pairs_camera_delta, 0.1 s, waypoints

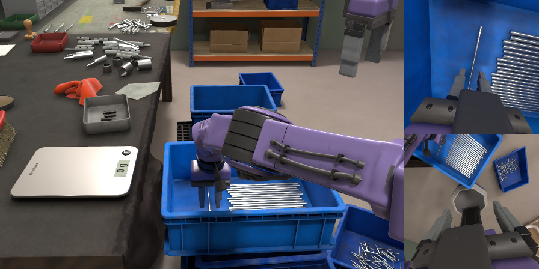R 297 -135 734, 0 86 50, 69 -36 62, 94. L 20 173 1019, -1 82 58, 100 -2 4, 30. Camera 1216, 0 -86 -50

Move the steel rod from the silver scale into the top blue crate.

R: position x=+0 y=+0 z=+0 | L: position x=+0 y=-43 z=-26 rotation rx=-0.1 ry=+0.0 rz=-0.3 grip=+8
